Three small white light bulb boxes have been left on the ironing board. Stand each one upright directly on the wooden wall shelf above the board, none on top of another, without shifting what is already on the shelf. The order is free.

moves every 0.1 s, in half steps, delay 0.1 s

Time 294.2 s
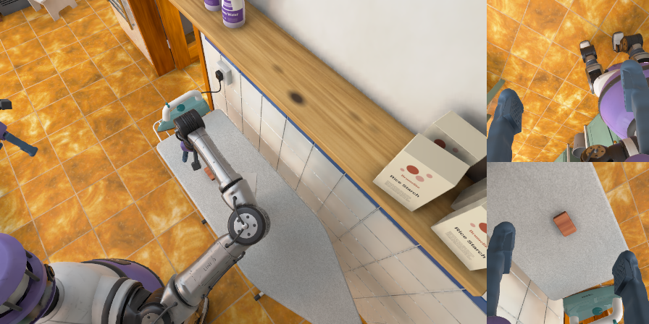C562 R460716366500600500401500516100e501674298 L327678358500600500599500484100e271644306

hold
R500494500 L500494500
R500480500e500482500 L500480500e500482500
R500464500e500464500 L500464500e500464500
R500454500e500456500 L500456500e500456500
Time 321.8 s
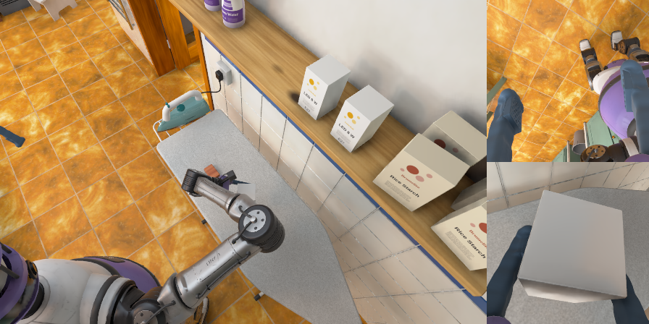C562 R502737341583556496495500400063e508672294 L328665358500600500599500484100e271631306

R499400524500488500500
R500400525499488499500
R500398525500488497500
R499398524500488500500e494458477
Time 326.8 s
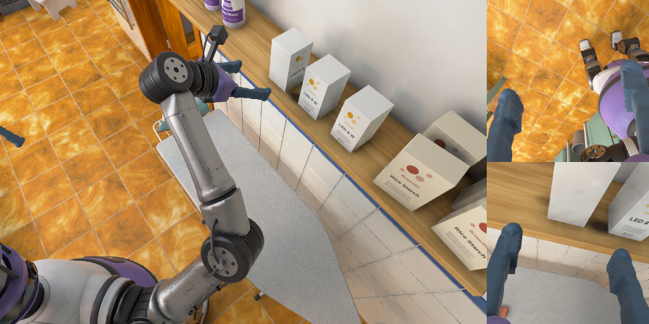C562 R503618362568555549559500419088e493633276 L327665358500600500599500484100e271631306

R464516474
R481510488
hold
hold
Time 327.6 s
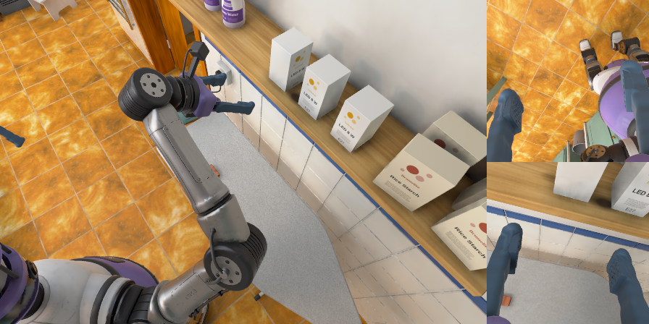C562 R496620357567556549559500419088e494632273 L328665358500600500599500484100e271631306

hold
hold
hold
hold
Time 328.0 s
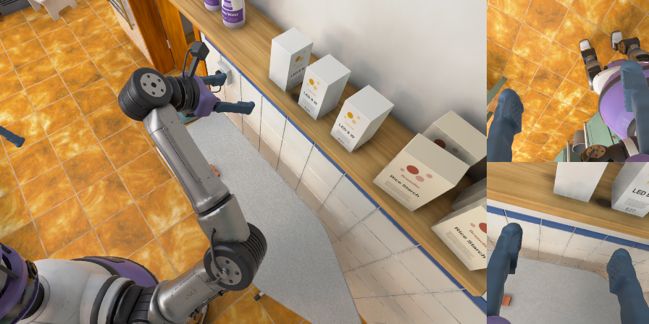C562 R496620357567556549559500419088e494632273 L327665358500600500599500484100e271631306

done
